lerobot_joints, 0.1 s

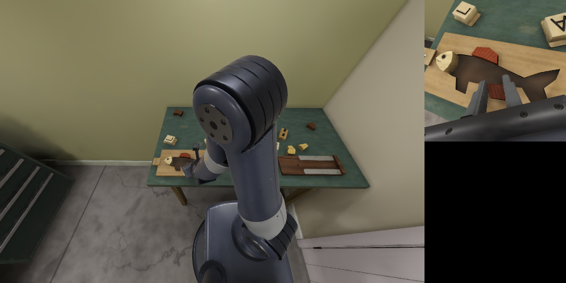R joints -47 30 131 -150 22 -15, 341 245 39, 54 31 -78, 50 -87 0, 27. Torso joints 517. Base. Camera 13 154 673, 58 -1 -81, -1 -100 0
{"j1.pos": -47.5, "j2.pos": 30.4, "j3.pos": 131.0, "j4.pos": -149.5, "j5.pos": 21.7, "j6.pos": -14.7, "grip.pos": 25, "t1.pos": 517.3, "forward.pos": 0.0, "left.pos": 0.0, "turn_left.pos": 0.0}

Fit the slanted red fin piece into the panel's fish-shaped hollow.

{"j1.pos": -47.6, "j2.pos": 31.5, "j3.pos": 131.2, "j4.pos": -150.7, "j5.pos": 22.8, "j6.pos": -13.3, "grip.pos": 13, "t1.pos": 517.3, "forward.pos": 0.0, "left.pos": 0.0, "turn_left.pos": 0.0}
